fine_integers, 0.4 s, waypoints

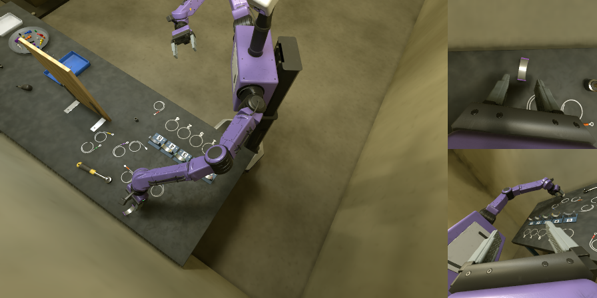R 373 -89 310, -13 99 -11, 91 7 -42, 94. L 612 606 57, 38 35 -86, 67 -75 0, 53. Base. Camera 275 757 1132, -9 -37 -93, -100 3 8
37345,-8903,30998,-13974,-10266,-7511,9400,61174,60570,5734,-26664,-10180,-7416,5344,0,0,0

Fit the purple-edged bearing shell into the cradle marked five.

37406,-8909,30976,-13975,-10262,-7508,9400,62603,61892,2640,-26618,-10310,-7466,2895,-1,0,-4
